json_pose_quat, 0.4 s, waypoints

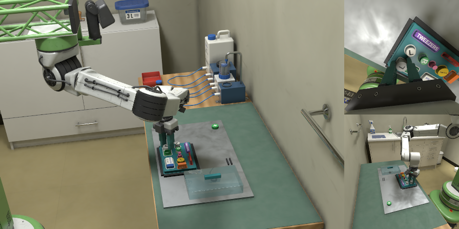R 677 70 845, 0 -1 -100, 69 -72 1, 29. Base. Camera 598 -1555 1861, 6 88 -47, 99 -10 -7
{"arm": {"position": [0.677, 0.070, 0.845], "rotation": [0.003, 0.928, 0.374, 0.000], "gripper": 0.029}, "base": [0.000, 0.000, 0.000]}

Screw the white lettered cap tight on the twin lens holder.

{"arm": {"position": [0.677, 0.071, 0.844], "rotation": [-0.001, 0.928, 0.372, 0.000], "gripper": 0.044}}
